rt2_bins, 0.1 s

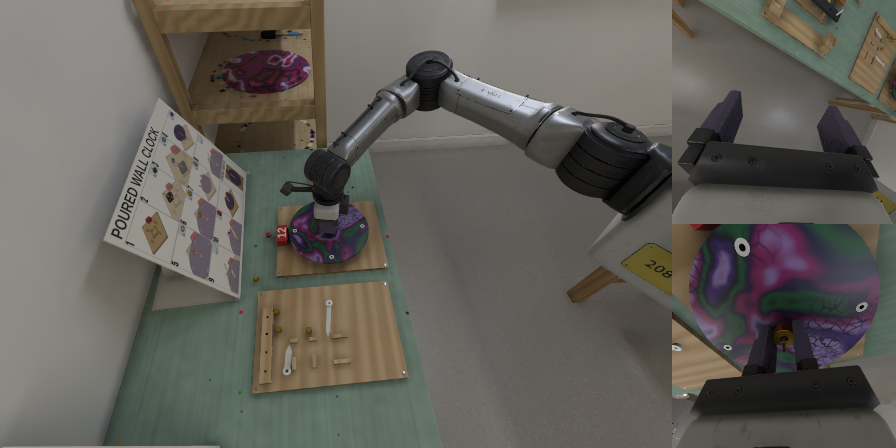R 358 -589 46, 0 0 -100, -71 -70 0, 23. L 467 191 274, 43 -39 -81, -35 -90 25, 94. Base. Camera 659 -209 659, -40 -47 -79, -76 64 1

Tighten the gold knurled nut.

0 128 128 128 127 128 83 255 128 128 128 128 128 128 0 128 128 128
